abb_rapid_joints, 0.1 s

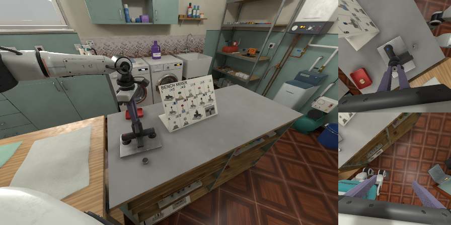R joints 10 132 23 108 -38 102 -150, 290 -332 431, 0 0 -100, 0 -100 0, 128. L joints 120 56 -125 91 -74 81 139, 488 361 178, 0 0 -100, -94 -35 0, 19. Torso joints 371. Base. Head 22 38. Camera 150 33 552, 73 30 -61, 38 -93 0
T_ROB_R: MoveAbsJ [9.6,132.3,23.5,108.1,-38.1,102.4,-150.2], vmax, fine, tool0;
T_ROB_R: g_MoveTo 128.0;
T_ROB_L: MoveAbsJ [120.0,55.7,-124.8,91.1,-73.8,80.7,139.3], vmax, fine, tool0;
T_ROB_L: g_MoveTo 19.3;
Set_torso [370.5];
Set_base [0.0,0.0,0.0];
Set_head [22.3,37.9];

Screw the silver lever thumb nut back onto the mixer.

T_ROB_L: MoveAbsJ [119.6,55.7,-124.9,91.3,-74.0,80.2,139.4], vmax, fine, tool0;
T_ROB_L: g_MoveTo 0.3;
Set_base [-0.1,0.0,0.0];
Set_head [22.2,37.9];
